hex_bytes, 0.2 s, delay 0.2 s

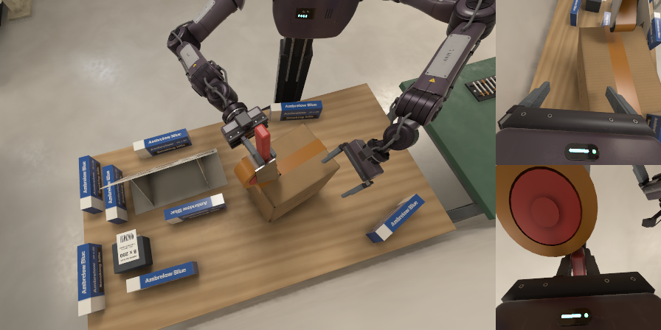R 30 539 244, 53 0 -85, 84 -7 53, 22. L 249 718 255, -57 79 -23, -38 0 92, 110. Base. Camera 1069, -2 92 38, 100 3 0

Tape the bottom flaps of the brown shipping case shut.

802802806800800800FF67FC7FA80180080080000C8647C390E
